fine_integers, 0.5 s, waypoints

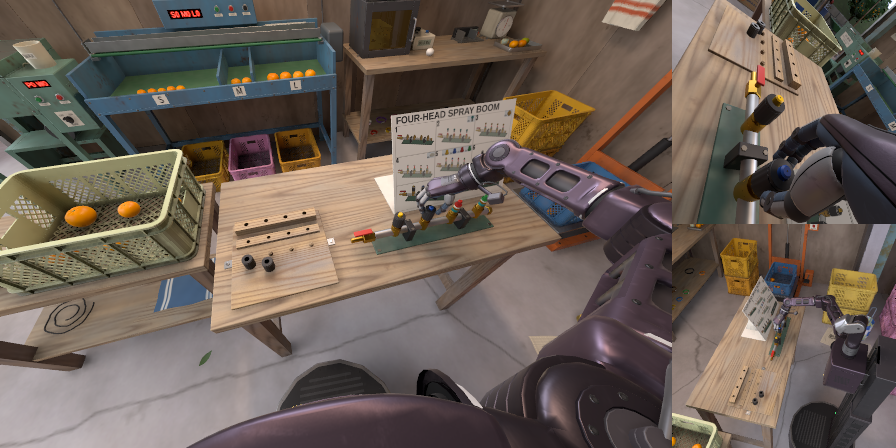R 488 -338 104, 0 0 -100, 41 91 0, 28, tips 13 19 104, 20 60 105, 5 60 105, -8 34 55, -18 33 49. Base. Head -9 52. Camera 125 -15 569, 61 -10 -79, -16 -99 0
48825,-33822,10448,-6640,-30669,48,2805,1265,1914,10447,2011,5979,10536,521,5979,10535,-849,3380,5544,-1775,3276,4930,0,0,0,-1599,9085

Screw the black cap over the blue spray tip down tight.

48818,-33731,10487,-1865,-31345,-30,828,1401,3820,9981,1918,4998,10351,520,5035,10237,-849,3374,5359,-1775,3284,4780,-5,-7,0,-1606,9085
